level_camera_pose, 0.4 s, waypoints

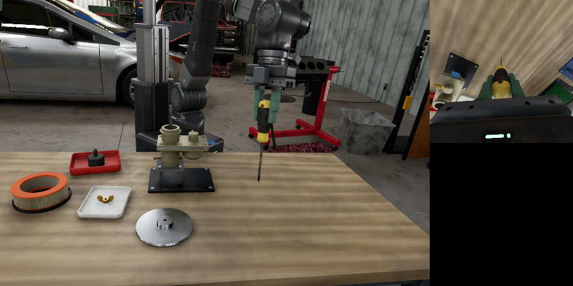R 135 209 679, -2 98 -19, 70 -12 -70, 32. Base. Camera 439, 3 39 92, 100 -7 0
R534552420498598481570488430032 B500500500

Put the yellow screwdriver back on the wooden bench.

R545562418501597476600500504000
